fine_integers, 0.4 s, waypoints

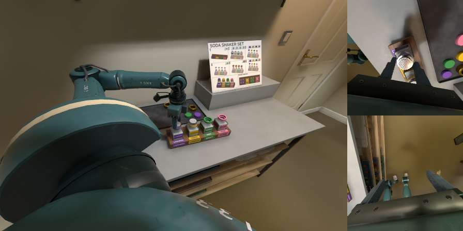R 516 -220 280, 0 0 -100, 0 -100 0, 110. L 329 382 128, 0 -1 -100, 82 57 -1, 47. Base. Head 54 40. Camera 80 69 509, 45 62 -64, 81 -59 0
51610,-21962,27999,-31412,0,-8,11000,32888,38164,12846,14537,27814,-118,4692,0,0,0,9368,6969

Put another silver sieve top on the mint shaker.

51613,-21960,27998,-31413,0,-8,11000,31598,39606,14735,14597,27791,-118,4992,3,-3,0,9344,6965
